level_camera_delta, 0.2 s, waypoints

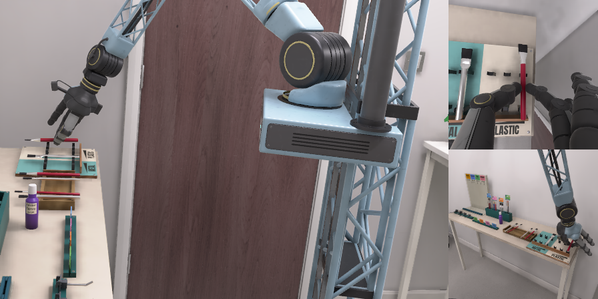R -452 551 1868, -46 89 -1, -21 -10 97, 5, tips 0 -15 175, 30 101 174, 0 14 179, -30 101 174. Camera 1310, 3 28 96, 99 -11 0

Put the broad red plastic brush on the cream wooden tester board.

R504513502499503502503t500499500i500500500m500501500r500500500
